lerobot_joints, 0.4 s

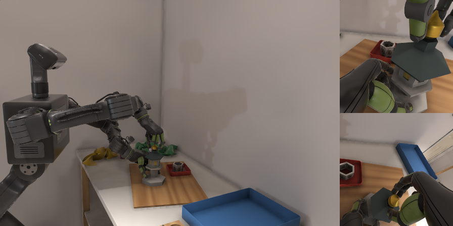R joints 104 2 -99 86 -107 97 -66, 500 38 185, -3 2 -100, 85 -52 -4, 31, tips 14 23 124, 24 70 126, 6 69 125, -10 40 63, -22 39 56. L joints 58 38 -88 118 5 -76 141, 492 58 40, 40 -55 -74, -81 -58 -1, 45, tips 23 -6 125, 18 -87 126, 6 -44 72, -10 -41 64, -22 -39 58. Torso joints 384. Base. Camera 394 -1138 569, 15 97 -18, 99 -14 3
{"right_j1.pos": 103.8, "right_j2.pos": 2.1, "right_j3.pos": -98.8, "right_j4.pos": 86.1, "right_j5.pos": -107.5, "right_j6.pos": 97.0, "right_j7.pos": -66.2, "right_grip.pos": 33, "right_thumb_x.pos": 14.4, "right_thumb_y.pos": 23.5, "right_thumb_z.pos": 124.0, "right_index_x.pos": 23.6, "right_index_y.pos": 70.2, "right_index_z.pos": 125.8, "right_middle_x.pos": 6.3, "right_middle_y.pos": 69.5, "right_middle_z.pos": 124.9, "right_ring_x.pos": -9.8, "right_ring_y.pos": 40.1, "right_ring_z.pos": 63.0, "right_little_x.pos": -21.9, "right_little_y.pos": 39.5, "right_little_z.pos": 55.8, "left_j1.pos": 57.6, "left_j2.pos": 37.7, "left_j3.pos": -88.3, "left_j4.pos": 118.5, "left_j5.pos": 4.8, "left_j6.pos": -75.8, "left_j7.pos": 140.7, "left_grip.pos": 46, "left_thumb_x.pos": 22.8, "left_thumb_y.pos": -5.9, "left_thumb_z.pos": 124.6, "left_index_x.pos": 17.5, "left_index_y.pos": -87.1, "left_index_z.pos": 125.8, "left_middle_x.pos": 6.5, "left_middle_y.pos": -43.7, "left_middle_z.pos": 72.2, "left_ring_x.pos": -9.6, "left_ring_y.pos": -40.9, "left_ring_z.pos": 63.8, "left_little_x.pos": -21.6, "left_little_y.pos": -39.1, "left_little_z.pos": 57.8, "t1.pos": 384.2, "forward.pos": 0.0, "left.pos": 0.0, "turn_left.pos": 0.0}

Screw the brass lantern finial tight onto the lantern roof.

{"right_j1.pos": 100.2, "right_j2.pos": 18.8, "right_j3.pos": -94.8, "right_j4.pos": 99.3, "right_j5.pos": -112.6, "right_j6.pos": 68.9, "right_j7.pos": -112.8, "right_grip.pos": 28, "right_thumb_x.pos": 15.0, "right_thumb_y.pos": 26.5, "right_thumb_z.pos": 124.0, "right_index_x.pos": 23.6, "right_index_y.pos": 65.3, "right_index_z.pos": 124.8, "right_middle_x.pos": 6.3, "right_middle_y.pos": 66.5, "right_middle_z.pos": 124.9, "right_ring_x.pos": -9.8, "right_ring_y.pos": 39.8, "right_ring_z.pos": 65.3, "right_little_x.pos": -20.7, "right_little_y.pos": 39.5, "right_little_z.pos": 59.2, "left_j1.pos": 57.1, "left_j2.pos": 37.4, "left_j3.pos": -88.9, "left_j4.pos": 117.4, "left_j5.pos": 5.0, "left_j6.pos": -75.6, "left_j7.pos": 140.5, "left_grip.pos": 45, "left_thumb_x.pos": 15.0, "left_thumb_y.pos": -6.9, "left_thumb_z.pos": 124.7, "left_index_x.pos": 15.1, "left_index_y.pos": -86.8, "left_index_z.pos": 125.7, "left_middle_x.pos": 6.5, "left_middle_y.pos": -43.7, "left_middle_z.pos": 71.6, "left_ring_x.pos": -9.6, "left_ring_y.pos": -41.0, "left_ring_z.pos": 64.0, "left_little_x.pos": -21.4, "left_little_y.pos": -39.1, "left_little_z.pos": 57.8, "t1.pos": 384.1, "forward.pos": 0.0, "left.pos": 0.1, "turn_left.pos": 0.0}
